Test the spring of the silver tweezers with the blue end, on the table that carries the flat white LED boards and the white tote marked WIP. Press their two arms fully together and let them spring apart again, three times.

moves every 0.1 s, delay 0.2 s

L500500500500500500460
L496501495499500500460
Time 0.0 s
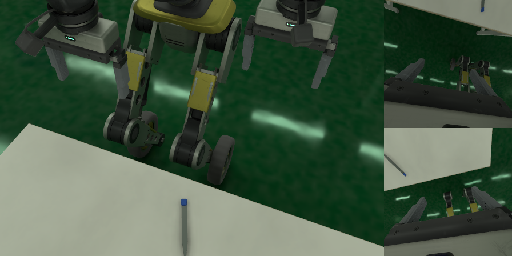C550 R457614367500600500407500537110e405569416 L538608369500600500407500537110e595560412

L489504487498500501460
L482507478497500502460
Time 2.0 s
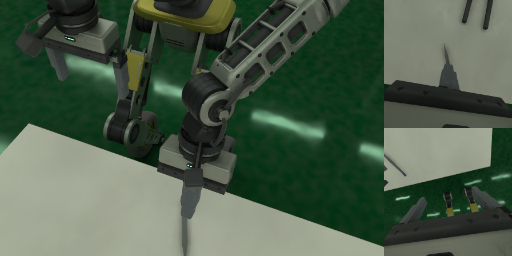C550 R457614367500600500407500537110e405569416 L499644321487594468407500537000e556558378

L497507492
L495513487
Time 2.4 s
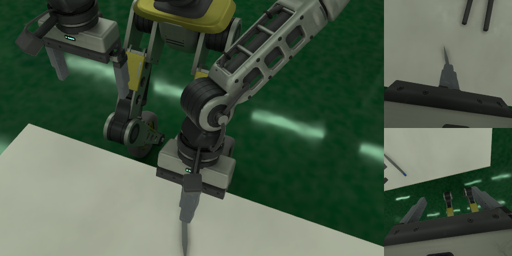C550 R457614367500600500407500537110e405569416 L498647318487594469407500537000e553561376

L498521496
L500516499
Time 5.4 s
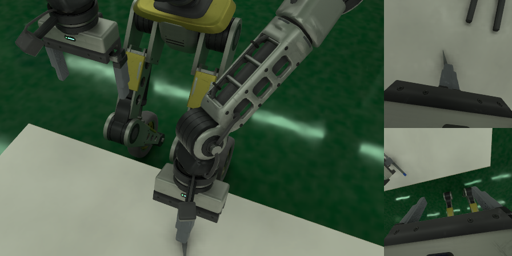C550 R457614367500600500407500537110e405569416 L497657316487594468407500537000e549566373

hold
L501498500
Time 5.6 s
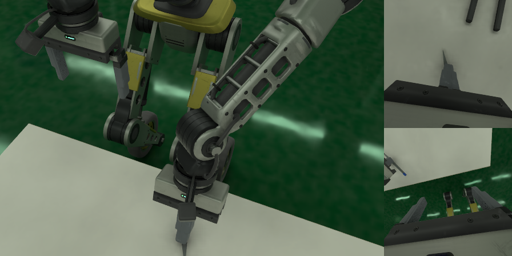C550 R457614367500600500407500537110e405569416 L497657316487594468407500537000e549566373

L501492501
L500482501
L500473502500500500540
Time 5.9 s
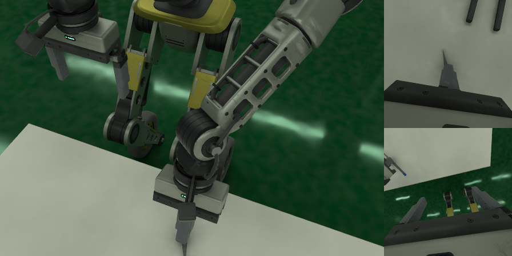C550 R457614367500600500407500537110e405569416 L497656316487594469407500537000e550566373

L502465506500500500540
L504459511500500500540
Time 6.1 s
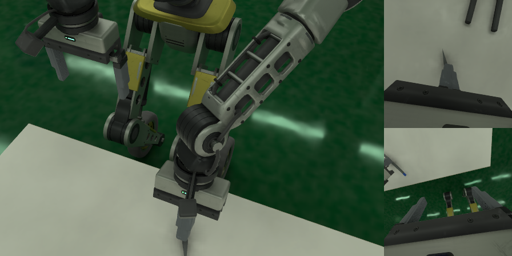C550 R457614367500600500407500537110e405569416 L497652316487594468407500537000e551563375

L507458517500500500540
L509462521500500500540
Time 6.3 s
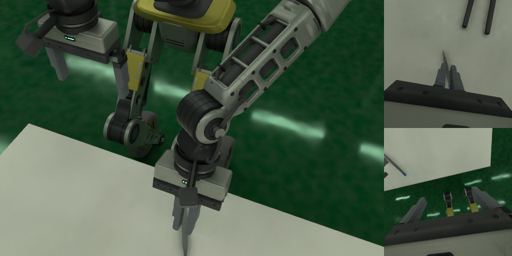C550 R457614367500600500407500537110e405569416 L497644318487594468407500537040e555558378

L508472520500499500540
L506483516501500500530
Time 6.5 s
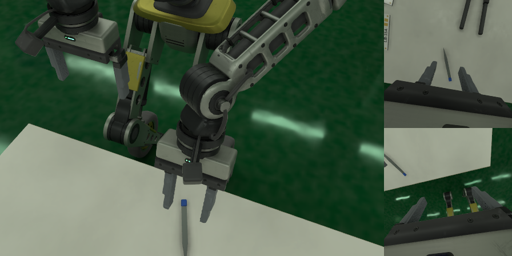C550 R457614367500600500407500537110e405569416 L499634322487594468407500537079e560554382

L504493509
hold
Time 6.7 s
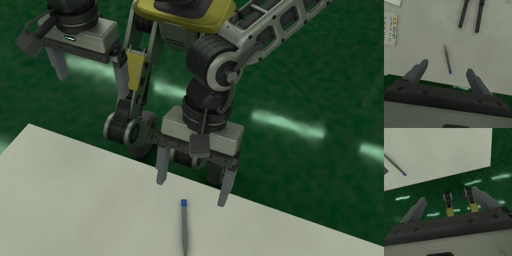C550 R457614367500600500407500537110e405569416 L501629326487594468407500537110e563552385

L500500500
hold
